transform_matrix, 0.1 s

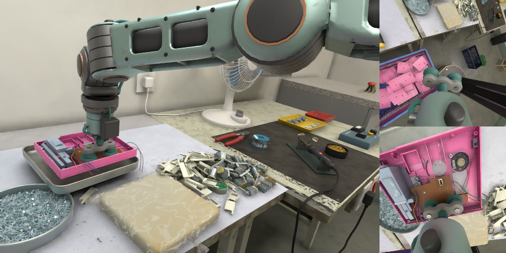R 665 -548 64, 1 -2 -100, -64 -77 1, 0. L 544 -22 289, -17 -54 -83, -96 -10 26, 40. Camera 479 -59 338, 1 -94 -34, -99 -6 13
right matrix: 0.768 -0.641 0.010 0.665 -0.641 -0.768 -0.020 -0.548 0.020 0.009 -1.000 0.064; gripper: 0.000
left matrix: 0.225 -0.959 -0.169 0.544 -0.836 -0.101 -0.539 -0.022 0.500 0.263 -0.825 0.289; gripper: 0.040

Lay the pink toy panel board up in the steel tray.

right matrix: 0.767 -0.641 0.003 0.667 -0.641 -0.767 -0.042 -0.548 0.029 0.031 -0.999 0.052
